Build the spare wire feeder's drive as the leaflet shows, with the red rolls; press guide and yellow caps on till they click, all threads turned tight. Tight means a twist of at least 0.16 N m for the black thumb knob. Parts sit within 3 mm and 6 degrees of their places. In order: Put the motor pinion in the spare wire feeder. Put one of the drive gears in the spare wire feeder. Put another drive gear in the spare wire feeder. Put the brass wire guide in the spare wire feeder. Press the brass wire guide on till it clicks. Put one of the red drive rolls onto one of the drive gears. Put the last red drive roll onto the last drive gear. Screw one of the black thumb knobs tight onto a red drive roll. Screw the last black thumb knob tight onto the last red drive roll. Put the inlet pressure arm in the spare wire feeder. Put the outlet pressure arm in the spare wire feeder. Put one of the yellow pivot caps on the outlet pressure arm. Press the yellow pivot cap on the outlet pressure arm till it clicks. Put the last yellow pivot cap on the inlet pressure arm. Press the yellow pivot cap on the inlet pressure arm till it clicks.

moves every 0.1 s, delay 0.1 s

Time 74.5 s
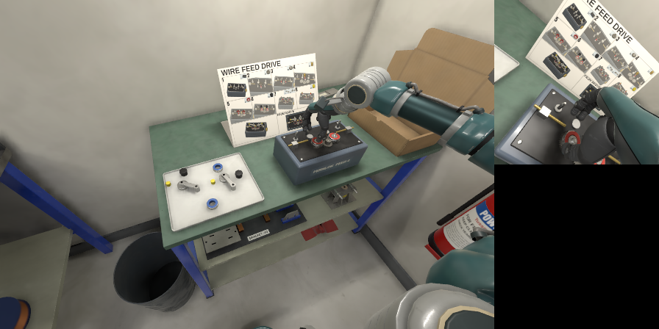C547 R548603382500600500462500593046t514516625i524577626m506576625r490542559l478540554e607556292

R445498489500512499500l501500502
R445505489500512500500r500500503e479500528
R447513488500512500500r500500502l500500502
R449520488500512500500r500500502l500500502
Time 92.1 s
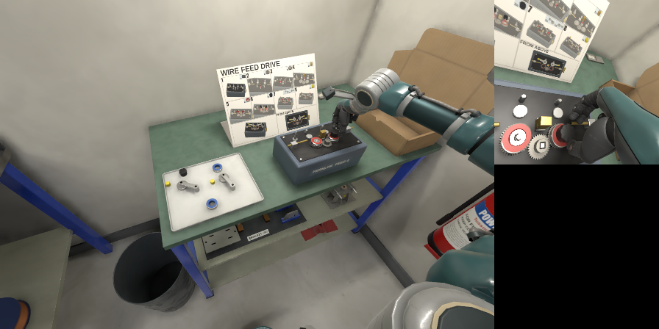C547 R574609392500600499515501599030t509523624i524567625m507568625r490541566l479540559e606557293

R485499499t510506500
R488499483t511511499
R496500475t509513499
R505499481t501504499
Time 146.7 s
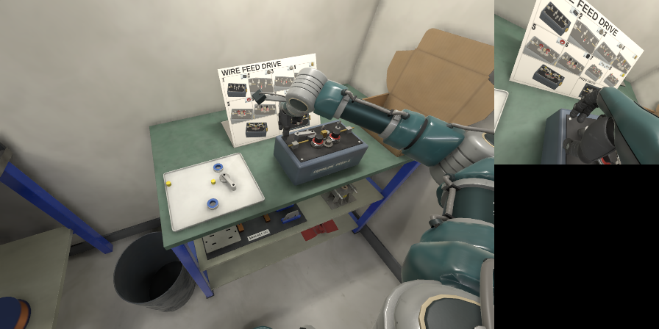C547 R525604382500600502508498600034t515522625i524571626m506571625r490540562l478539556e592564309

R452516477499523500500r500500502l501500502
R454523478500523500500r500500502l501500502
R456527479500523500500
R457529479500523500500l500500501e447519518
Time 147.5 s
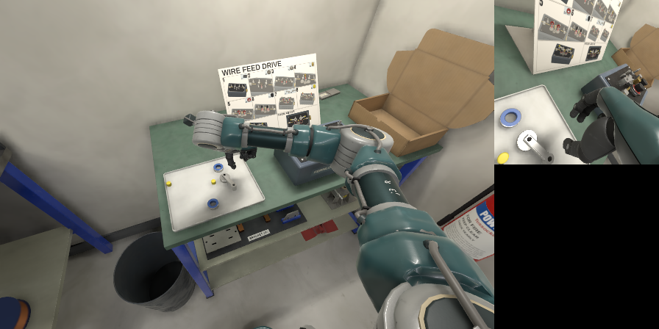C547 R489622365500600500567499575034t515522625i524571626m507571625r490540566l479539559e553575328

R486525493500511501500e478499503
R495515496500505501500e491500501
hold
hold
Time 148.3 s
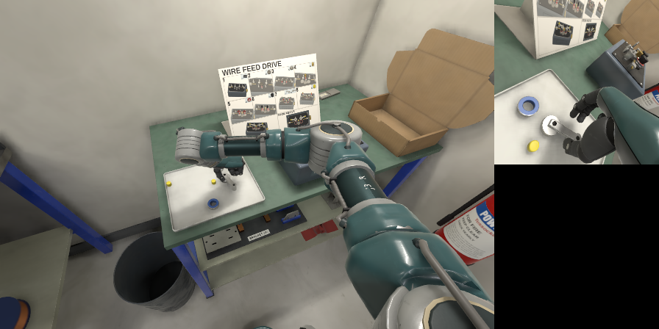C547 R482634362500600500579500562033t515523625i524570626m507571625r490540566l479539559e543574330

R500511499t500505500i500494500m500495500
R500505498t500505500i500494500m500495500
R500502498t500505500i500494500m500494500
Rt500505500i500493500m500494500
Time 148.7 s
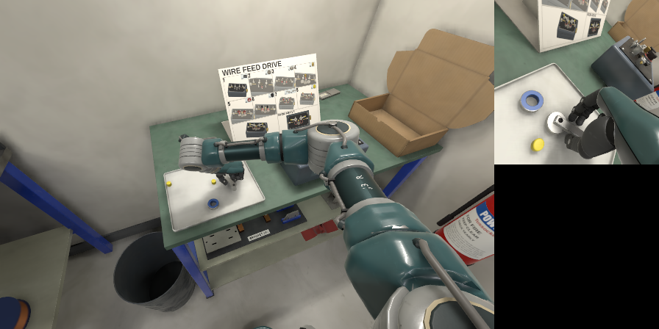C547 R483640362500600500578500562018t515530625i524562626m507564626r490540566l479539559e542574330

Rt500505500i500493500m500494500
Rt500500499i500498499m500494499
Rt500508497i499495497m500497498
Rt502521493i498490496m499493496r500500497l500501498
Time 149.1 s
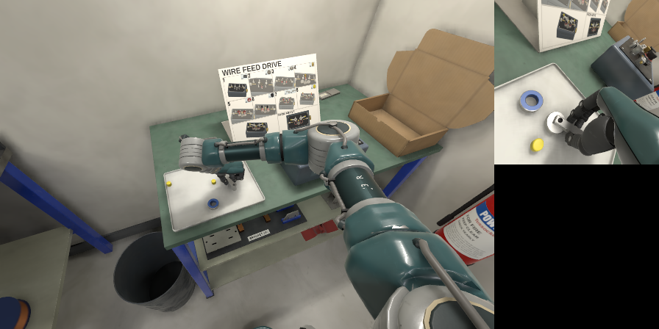C547 R483639362500600500578500562011t515532625i524557627m507558626r490540566l479539559e542574330

Rt503532487i497485495m499489494l501500497
Rt504533486i496484494m499487493r500500497l501501497
Ri496483493m499486493r500500497l501501498
Rr500500497l501501498
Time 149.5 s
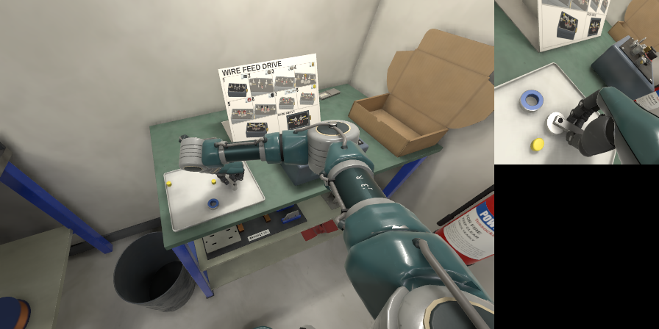C547 R483640362500600500578500562008t515534624i524557626m507558625r490540563l479539556e542574330

Rr500500497l500500498
Ri495484493r500500497l500500498
R501493500t504529487i495486494m498487493l500500498
R505482501500498500500t505527489m498488494r500501497l500501498
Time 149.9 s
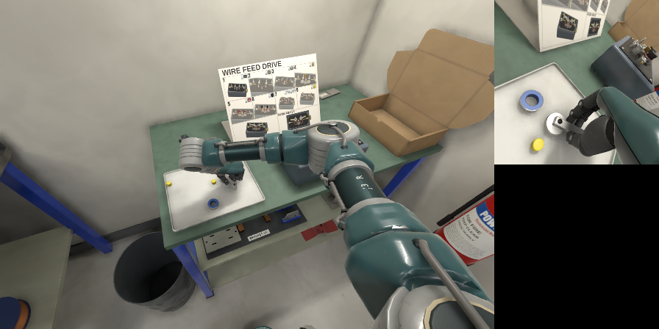C547 R483640362500600500578500562008t515534625i525556626m507558625r490540560l479540554e542574330

R515470506500493500500t505526489i497486494
R527463511500486500500t504525490i498486495m499489495l500501499
R537462515500482500500t504524491i498487495r499501499l500501499
R542463516500480500500m499490495e554473489
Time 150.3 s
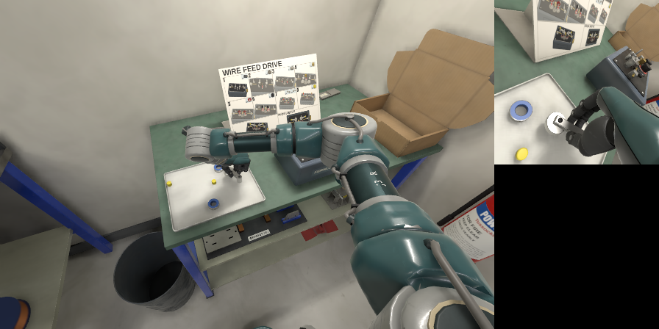C547 R489630365500600500572500570009t515534624i524557626m506558625r490541557l478541552e551568329

R543465517500479500500r500501499e554475484
R543466518500479500500e554478479
R543466518500479500500t503523491r500501499
R543466518500480500500
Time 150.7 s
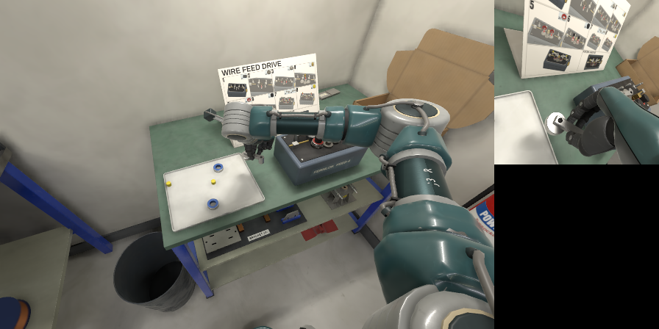C547 R506616372500600500549500587009t515534625i524557626m505558625r490542556l478542551e572558323

R544468518500480500500
R547472519500479500500
R549477520500479501500
R551482521500479501500
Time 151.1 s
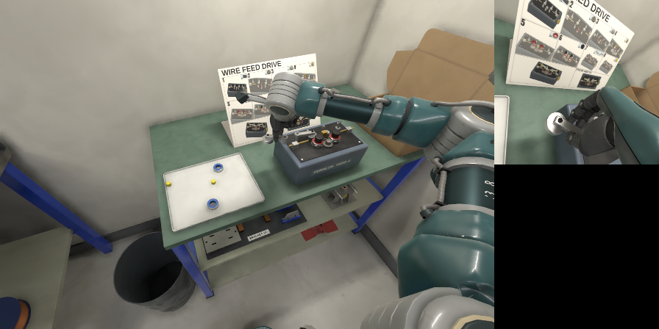C547 R524603380500600500522500597009t515534624i524557626m505558625r490543556l478542551e590554312

R552488521501479500500
R552493522501479500500
R553497521500479500500
R553498522500479500500
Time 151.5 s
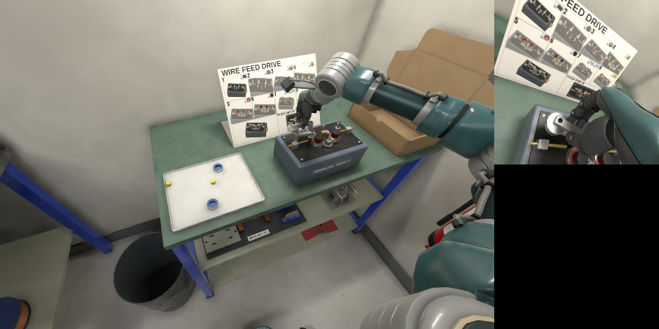C547 R545599389500600500493500600009t515534624i524557626m505558625r490543556l478542551e600554301

R553499521501479500500
R551499521501480500500
R543502517501483500500
R530507512501488500500
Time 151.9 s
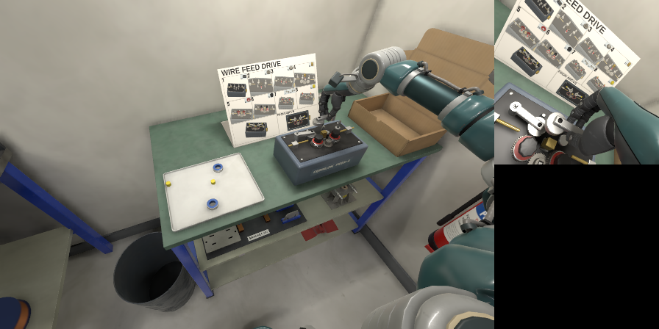C547 R566598398500600500466500594009t515534624i524557626m505558625r490543556l478542551e602555298

R517508506501493499500e496499506
R506504501e498497504
hold
hold
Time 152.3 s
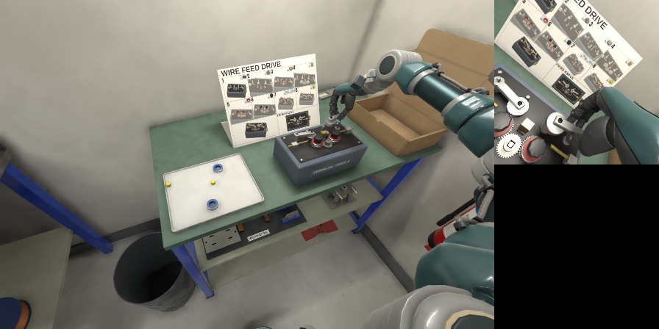C547 R575602402500600500455500589009t515534624i524557626m505558625r490543556l478542551e601555300

hold
hold
R499500499500500502500
R499501499499499503500
R500502498499499504500
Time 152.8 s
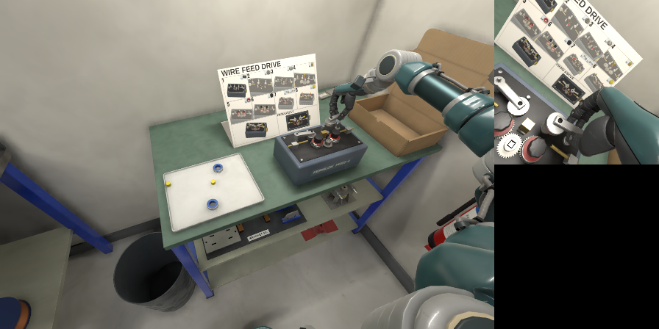C547 R575602402499600500455499589009t515534624i524557626m505558625r490543556l478542551e601555300

R500502498499499504500m500491496
R500502498
R499502498
R499503498
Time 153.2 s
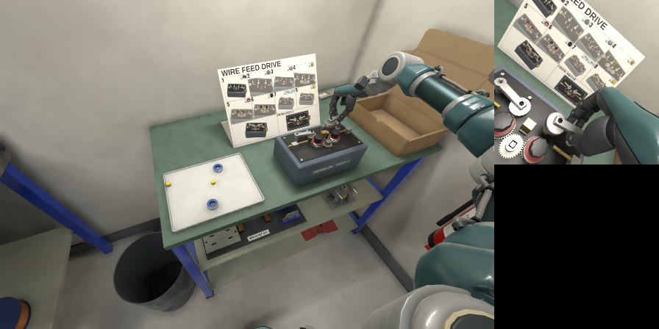C547 R575603402495600499453499589009t515534624i524557626m506558625r490543556l478542551e600556300

R499503498
R500503497
hold
R499500498
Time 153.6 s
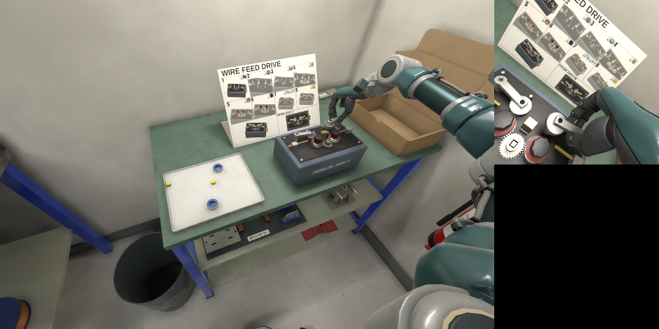C547 R575605402495600499453499589009t515534624i524557626m506558625r490543556l478542551e601556300

R497500500
R498500499i497486494
R500500497
R500499498
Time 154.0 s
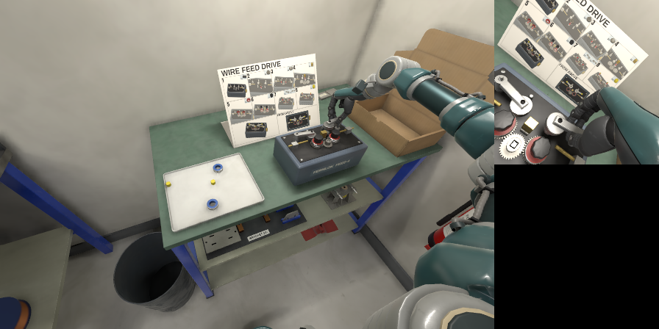C547 R575605402495600499454499589009t515534624i524557626m506558625r490543556l478542551e600556301

R499500500
R498500499
R500500496
R499500497
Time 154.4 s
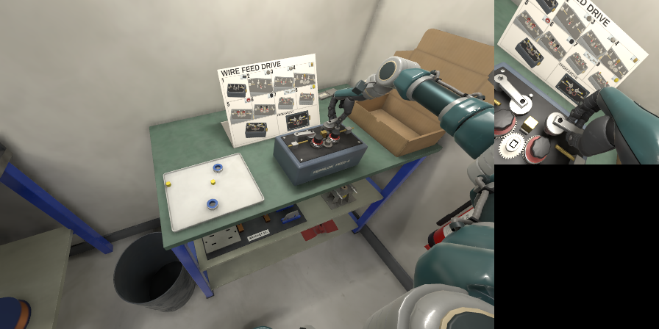C547 R575606402495600499454499589009t515534625i524557626m506558625r490543556l478542551e600557301

R498499500
R498499501
R499499499
hold
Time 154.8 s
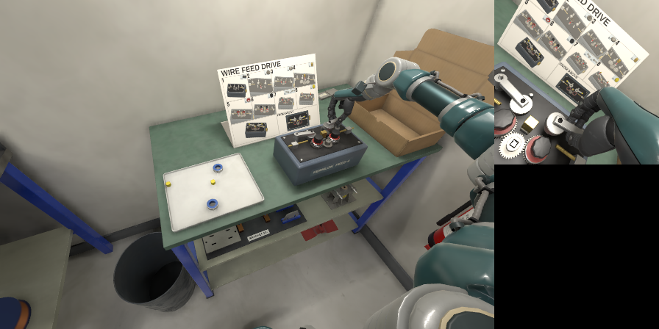C547 R575606402495600499454499589009t515534625i524557626m506558625r490543556l478542551e600557301

hold
hold
R500499498500500501500
R500498498500499502500
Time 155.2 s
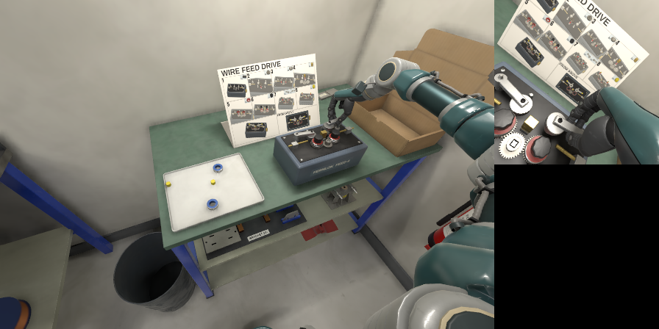C547 R575606402495600499454499589009t515534625i524557626m506558625r490543556l478542551e600557301

R500499498
R499501498
R499503498
R499504498
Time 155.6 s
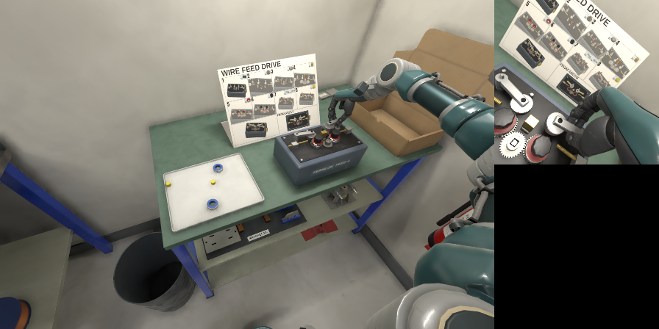C547 R575607402493600499453498588009t515534625i524557626m506558625r490543556l478542551e600557301

R499505498
R499505498
R499504498
R499504499
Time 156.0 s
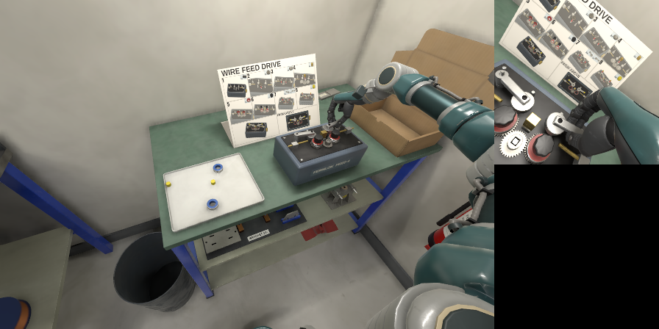C547 R575609402493600499453498588009t515534625i524557626m506558625r490543556l478542551e600558300

R499504499
R499504498
R499503498
hold
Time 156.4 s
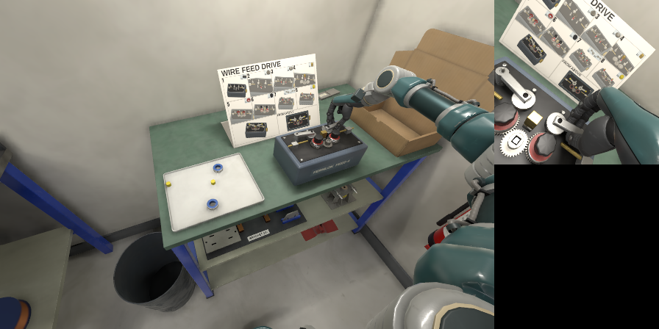C547 R575611402493600499453498588009t515534625i524557626m506558625r490543556l478542551e600558301

hold
R499501499500499500500t502512496i498493497m500496498
Rt501500500i500499500m500499500
R500500498t500499500i500501500m500501500
R499498498t500499500i500502500m500502500
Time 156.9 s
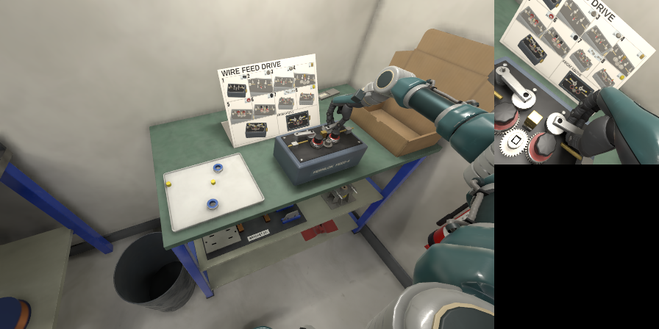C547 R575611402493600499452497588010t515532625i524557626m506558625r490543556l478542551e600558301

R497490497t500499500i500502500m500503500
R492481496500501499500t500498500i500503500m500503500
R477477490t500493499i500509499m500508500r500500503l500499503
R461480484500500499500t500490499i500513499m500512500r500499504
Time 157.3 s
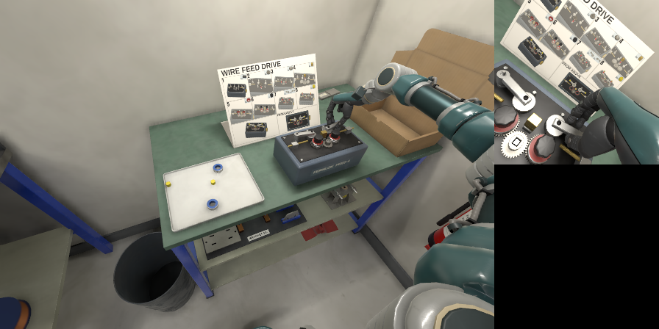C547 R574608402493600499453498588015t515530625i524560626m506561625r490543556l478542551e600558300

R449488480500499499500t500492500i499511500r500498507l501498506
R445494479t500496500l500499503e501496500
R443498479500499499500r500500503l500500503e499497503
R443498479r500500502l500500502e496497506
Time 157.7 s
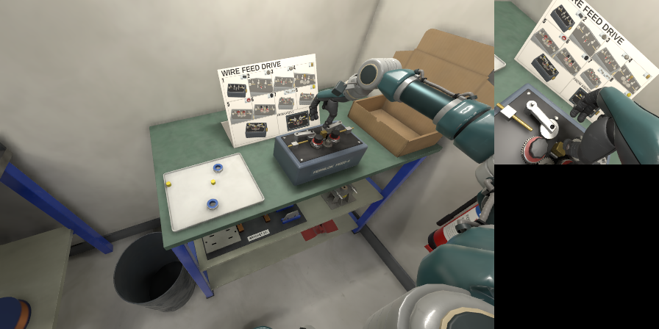C547 R556603395495600499452499588037t515521624i524572625m506572625r490541562l478540556e602556299

R444500478500499500500r500500502e493499509
R444501478500499500500e491499511
R444505478500499499500r500500502l501500501e488500514
R444508479500499499500e485501517
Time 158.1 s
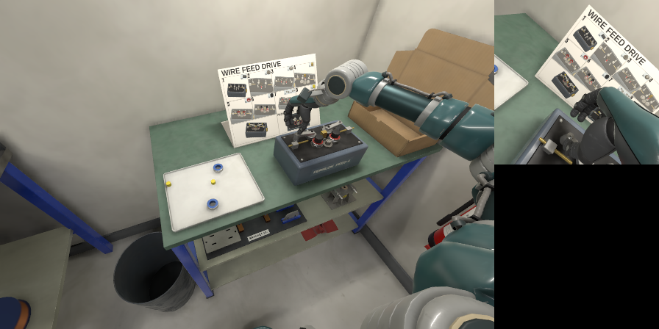C547 R534603387495600499451499587037t515521624i523573626m506573625r490541565l478540558e600555302

R445512479500499499500e482502518
R447516479l500499501
R448520479500499499500
R449523480
